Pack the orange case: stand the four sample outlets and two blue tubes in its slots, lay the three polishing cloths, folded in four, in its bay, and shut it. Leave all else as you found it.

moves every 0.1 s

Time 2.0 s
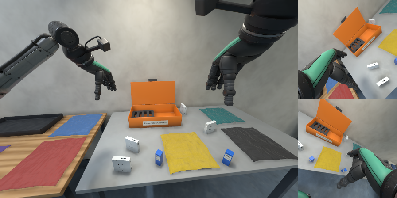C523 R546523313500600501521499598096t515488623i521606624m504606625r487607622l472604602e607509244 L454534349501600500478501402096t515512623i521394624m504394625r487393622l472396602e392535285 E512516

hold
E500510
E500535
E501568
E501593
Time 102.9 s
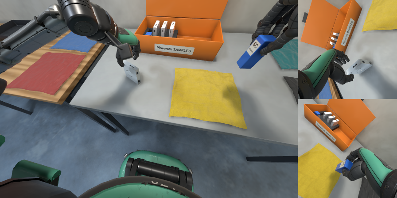C559 R567537308500600500512500599025t515529624i521569625m504570625r487564621l472566609e622516226 L476562331477595522432500427046t514484624i521423625m504423625r488423622l472421609e391538283 E512544

L498515499
L499516500
L500514499
Rt500513497m500494498 L500509499
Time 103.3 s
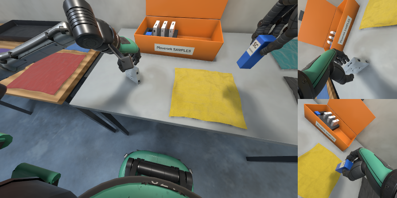C559 R567537308500600500512500599025t515529624i521569625m504570625r487564621l472566609e622516226 L475568331477595522432500427046t514484624i521423625m504423625r488423622l472421609e389540281 E512544

hold
L500500500
Lt501497500i500503500m500503500r500503500l500502500
Lt501498500i500501500m500501500r500504500l500504500
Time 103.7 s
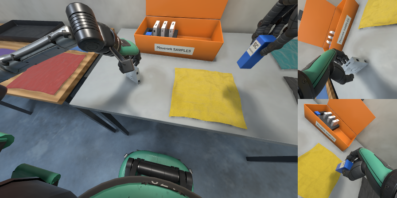C559 R567537308500600500512500599025t515528624i520568625m504569625r487564621l472566609e622516226 L475569331477595521432500427045t515483624i521424625m504424625r488423622l472421609e389540281 E512544

Lt501492500i500504500m500502500
Lt500497500m500503500
Lt500496500m500502500
Lt499500500m500502500
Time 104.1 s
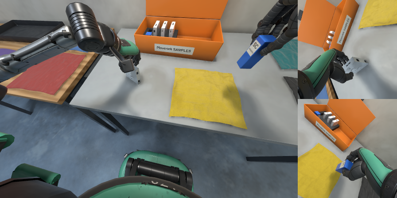C559 R567537308500600500512500599025t515528624i520568625m504569625r487564621l472566609e622516226 L475569331477595521432500427035t515478624i521428625m504427625r488427622l472425609e389540281 E512544

Lt500497500i500502500r500504500l500504500
Lt500500501m500502500r500503500l500502500
Lt500498500m500501500r500503500l500503500
Lt501492498i500505499m500503499
Lt500499500i500501500m501500500
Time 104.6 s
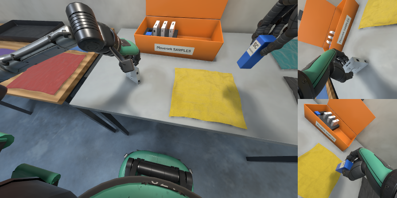C559 R567537308500600500512500599025t515528624i520568625m504569625r487564621l472566609e622516226 L475569331477595521432500427030t515475624i521431625m504429625r488430622l472428609e389540281 E512544

Lt500494499i500503500m500501500
Lt499502501i500500501m500501501r500503500l501502500
Lt500501500m500500501
Lt500495499i500504499m500502500l500502500
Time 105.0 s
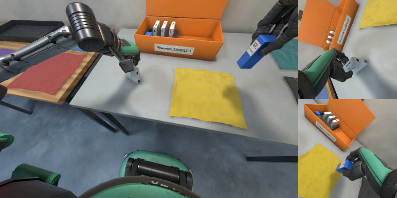C559 R567537308500600500512500599025t515528624i520568625m504569625r487564621l472566609e622516226 L475569331477595521432500427027t515473624i521432626m504430626r488433622l473430610e389540281 E512544

Lt500501501i500502500m500501500
Lt500496499i500503499m500502499r500502500l500503500
Lt500501501i500501500m500502500
Lt500498500m500501500
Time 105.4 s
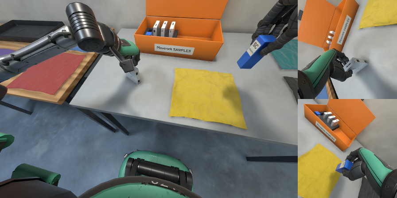C559 R567537308500600500512500599025t515528624i520568625m504569625r487564621l472566609e622516226 L475569331477595521432500427022t515471624i521435625m504432625r488435622l473433610e389540281 E512544

Lt500493498i500504499m500502499
Lt500501500i500499500m500501500
Lt500496499i500502500m500502500r500504500l500504500
Lt501490498i499506499m500503500
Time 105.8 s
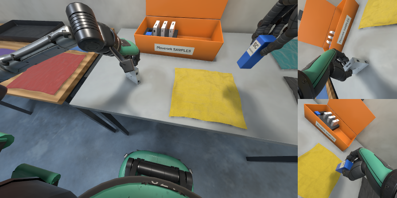C559 R567537308500600500512500599025t515528624i520568625m504569625r487564621l472566609e622516226 L475569331477595521432500427019t515469624i521436625m504434625r488437622l473435610e389540281 E512544

Lt501485496i499508498m500504499
Lr500504499
Lt501486496i500510497m500503499l500502500
Lr500504498
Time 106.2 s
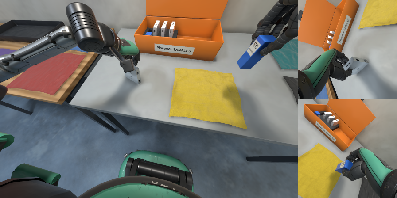C559 R567537308500600500512500599025t515528624i520568625m504569625r487564621l472566609e622516226 L475569331477595521432500427016t516467624i521436625m504436625r487438622l473438610e389540281 E512544

Lm500503499
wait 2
L500500500
Rt502514496
hold
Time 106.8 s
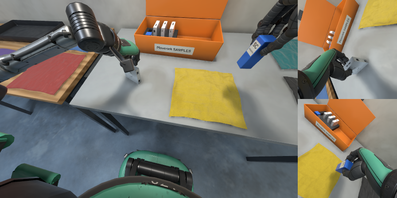C559 R567537308500600500512500599025t515528624i520568625m504569625r487564621l472566609e622516226 L475569331477595521432500427015t516467624i521436625m504437625r487438622l473439610e389540281 E512544

hold
L500496500t500486495r501502499
L500492500
L500486500
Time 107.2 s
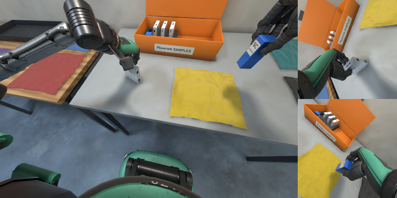C559 R567537308500600500512500599025t515528624i520568625m504569625r487564621l472566609e622516226 L475567331477595521432500427015t516467624i521436625m504437625r488438621l473439610e390540282 E512544

L500482500e502492504
L500478501500501500500
L500475503500502500500
L500476506500506500500
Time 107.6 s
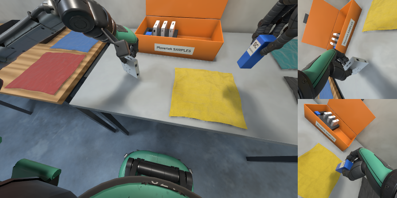C559 R567537308500600500512500599025t515528624i520568625m504569625r487564621l472566609e622516226 L475558331477595522431500428015t516467624i521436625m504437625r488438621l473439610e390537283 E512544

L499477509500509500500
L499479511500511499500
L499479511500511499500
L499480511500512500500
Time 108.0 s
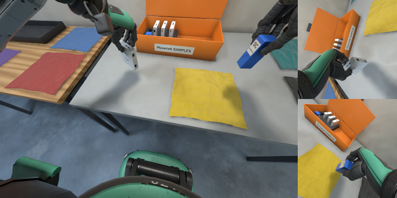C559 R567537308500600500512500599025t515528624i520568625m504569625r487564621l472566609e622516226 L475550336481595525420500439015t516467624i521436625m504437625r488438621l473439610e391535284 E512544

L499480511499512500500
L499480512500511500500t499486495r500501500
Rt500513496i500491498 L499480511500511499500
L499482510500510500500
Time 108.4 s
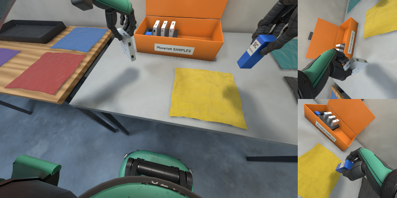C559 R567537308500600500512500599025t515528624i521568625m504569625r487564621l472566609e622516226 L475542340486595527412500453015t515467624i521436625m504436625r488437622l473439610e392534285 E512544

L499485508500508500500
L499489506500506500500r500503499
L499492504500504500500
hold
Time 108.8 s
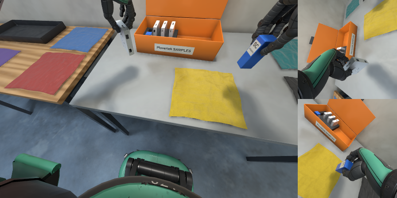C559 R567537308500600500512500599025t515528624i521568625m504569625r487564621l472566609e622516226 L475538343488595528408500460015t515467623i521436625m504436625r488437622l473439610e394533287 E512544

hold
hold
B502500500
B506500500
B514500500
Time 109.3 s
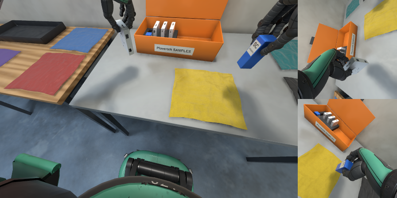C559 R567537308500600501512499599025t515528624i521568625m504569625r487564621l472566609e622516226 L475538343488595529408500460015t515467623i521436625m504436625r488437622l473439610e394533287 E512544

B521500500
B528500500
B533500500
B536500500
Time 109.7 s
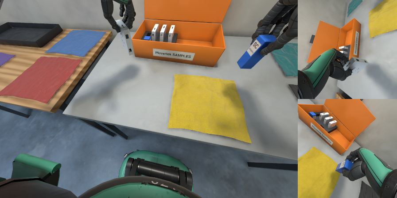C559 R567537308500600500512500599025t515528624i521568625m504569625r487564621l472566609e622516224 L475538343488595528408500460015t515467623i521436625m504436625r488437622l473439610e394533286 E512544

B538500500
B537500500
B536500501
B533500501
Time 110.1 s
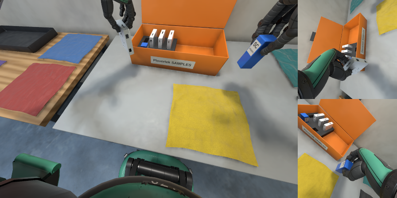C559 R567537308500600500512500599025t515528624i521568625m504569625r487564621l472566609e622516224 L475538343488595528408500460015t515467623i521436625m504436625r488437622l473439610e394533285 E512544

B529500500
L500499499 B522500500
B515500500
B508500500
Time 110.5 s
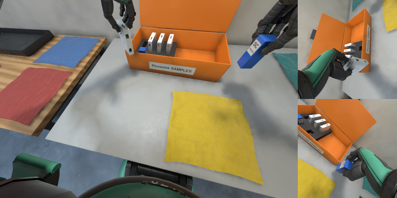C559 R567537308500600500512500599025t515528624i521568625m504569625r487564621l472566609e622516225 L475538343488595528408500460015t515467623i521436625m504436625r488437622l473439610e394532286 E512544

hold
R500499498
hold
hold
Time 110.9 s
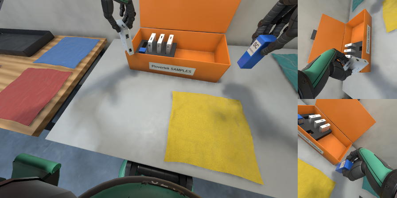C559 R567537308500600500512500599025t515528624i521568625m504569625r487564621l472566609e622516226 L475538343488595528408500460015t515467623i521436625m504436625r488437622l473439610e394533288 E512544

hold
L501500503500501500500
L502499505500503500500
L503499510500506500500
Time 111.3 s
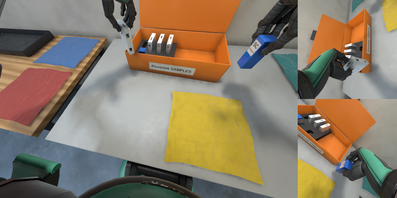C559 R567537308500600500512500599025t515528624i521568625m504569625r487564621l472566609e622516226 L475538344488595529407500463015t515467623i521436625m504436625r488437622l473439610e395533288 E512544

L505500514500508500500
L506500519500510500500
L507500522500512499500
L507500523500513499500
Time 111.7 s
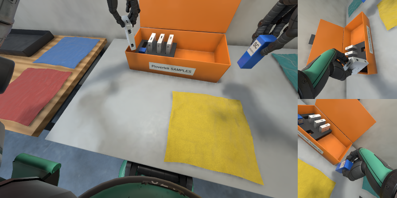C559 R567537308500600500512500599025t515528624i521568625m504569625r487564621l472566609e622516226 L478538352493595530403500477015t515467623i521436625m504436625r488437622l473439610e399534292 E512544

L508500523501513499500
L508500523501513500500
L507499523500512500500
L507500523500512500500
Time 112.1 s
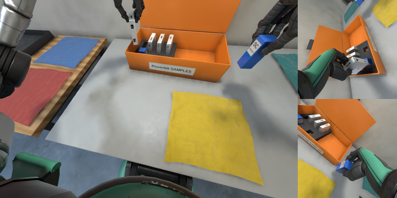C559 R567537308500600500512500599025t515528624i521568625m504569625r487564621l472566609e622516226 L481538362499595530400501495015t515467623i521436625m504436625r488437622l473439610e407534297 E512544

L507500523501512500500
L507500523501513500500
L507499523500513500500
L507499523500512500500
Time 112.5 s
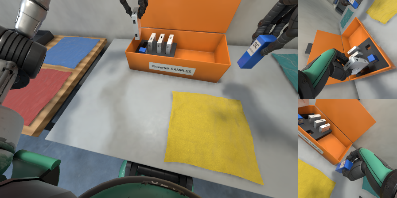C559 R567537308500600500512500599025t515528624i521568625m504569625r487564621l472566609e622516226 L485539371505595530401501513015t515467623i521436625m504436625r488437622l473439610e418532302 E512544

L507499523501512500500
L506499523501512500500
L506501521500512500500
L505508516500509500500
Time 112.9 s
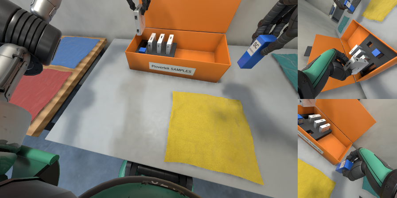C559 R567537308500600500512500599025t515528624i521568625m504569625r487564621l472566609e622516226 L488539379510595529404502528015t515467623i521436625m504436625r488437622l473439610e432525306 E512544

L503517510501506500500
L500525505
L499529502
L499528501
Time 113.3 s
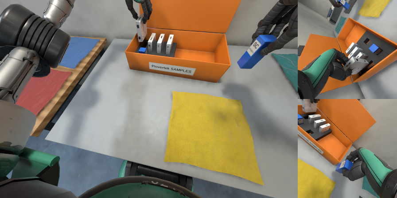C559 R567537308500600500512500599025t515528624i521568625m504569625r487564621l472566609e622516226 L489550382512595529406502533015t515467623i521436625m504436625r488437622l473439610e435527306 E512544

Rt502513497m501494497 L500523500e492511499
L500516499
L500511499
hold
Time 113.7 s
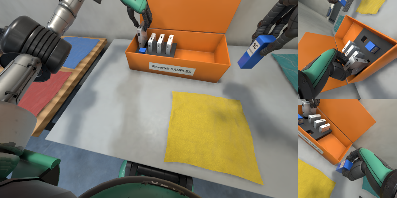C559 R567538308500600500512500599025t516528624i521568625m504568624r487564621l472566609e622516226 L489556382512595529405502533015t515467623i521436625m504436625r488437622l473439610e433531306 E512544

hold
hold
L500499499
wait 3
Rt500514496m500496499 L500501499
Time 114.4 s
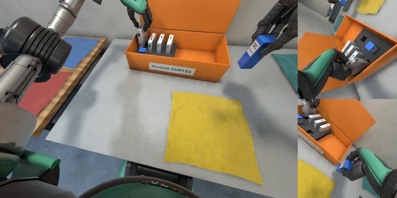C559 R567538308500600500512500599025t516528624i521568625m504568624r487564621l472566609e622516226 L489556382512595529405502533015t515467623i521436625m504436625r488437622l473439610e433532306 E512544

L500502498
L500503497501501500500
L500503497502501499500
L499503497503501499500
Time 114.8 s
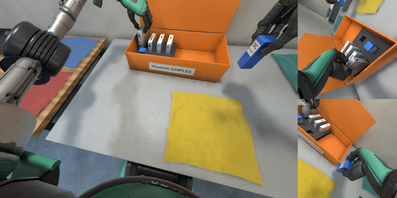C559 R567538308500600500512500599025t515528624i521568625m504569625r487564621l472566609e622516226 L489558381513594530406502533015t515467623i521436625m504436625r488437622l473439610e431533305 E512544

L499503497
Lt499486496i500511497
L500501499501500500500
hold
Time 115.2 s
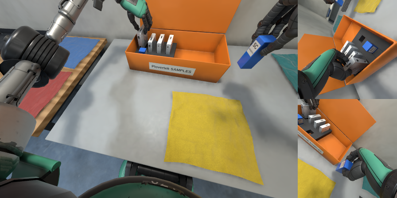C559 R567538308500600500512500599025t515528624i521568625m504569625r487564621l472566609e622516226 L489558381513594532406501534016t514467624i522437625m504436625r488437622l473439610e428535305 E512544

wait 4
L500499499
hold
L500499499
hold
Lt500484495i499509497m500502500r500502500
hold
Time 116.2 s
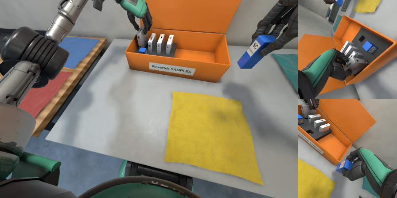C559 R567538308500600500512500599025t515528624i521568625m504569625r487564621l472566609e622516226 L489558381513594533406501534016t514467624i522437625m504437625r488437622l473439610e428535305 E512544

hold
L500499500500498500500t501485495r500504499
L501499499500497500500
L501500499500497500500
